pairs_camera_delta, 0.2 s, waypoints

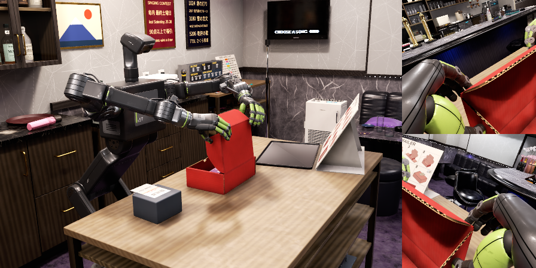R 63 10 1485, 48 68 56, 88 -39 -28, 50, tips 15 14 124, 21 79 126, 4 79 126, -13 79 122, -27 82 110. L 184 -40 1666, -14 93 -35, -48 25 84, 50, tips 15 -14 124, 21 -79 125, 4 -80 125, -13 -80 122, -27 -82 109. Base. Camera 592, -3 -97 -25

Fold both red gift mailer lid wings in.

R: position x=-20 y=+8 z=+12 rotation rx=+0.3 ry=-0.4 rz=-0.1 grip=-1 thumb thumb_x=+3 thumb_y=+1 thumb_z=+0 middle middle_x=-1 middle_y=+0 middle_z=+0 ring ring_x=+0 ring_y=+0 ring_z=+0 little little_x=-1 little_y=-1 little_z=+0 | L: position x=-20 y=+8 z=+12 rotation rx=+0.3 ry=-0.2 rz=+0.0 grip=-1 thumb thumb_x=+3 thumb_y=-1 thumb_z=+0 little little_x=+0 little_y=+0 little_z=+0 | base forward=+0 left=+0 turn_left=+0.0
